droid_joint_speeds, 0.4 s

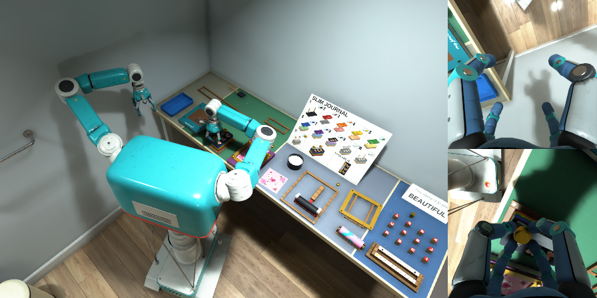R joints 80 25 -63 91 80 -98 119, 439 -31 68, -1 -1 -100, 77 -64 0, 27, tips 0 -20 123, 20 0 122, 0 20 122, -20 0 122. L joints 112 87 -96 114 -67 86 -134, 404 344 208, -1 0 -100, -100 0 1, 93, tips 0 53 123, 53 0 124, 0 -53 123, -54 0 123. Torso joints 368. Base. Camera -486 -414 1194, 60 21 -77, 33 -94 -1

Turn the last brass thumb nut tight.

[0.32, 0.09, 0.02, 0.06, 0.33, -0.07, 0.12, 0.67, 0.000, -0.013, 0.002, 0.013, 0.000, 0.003, 0.000, 0.011, 0.002, -0.014, 0.000, 0.003, 0.00, 0.00, 0.00, 0.00, 0.00, 0.00, 0.00, 0.26, 0.000, 0.000, 0.000, 0.000, 0.000, 0.000, 0.000, 0.000, 0.000, 0.000, 0.000, 0.000, -0.002, 0.000, 0.000, 0.000]
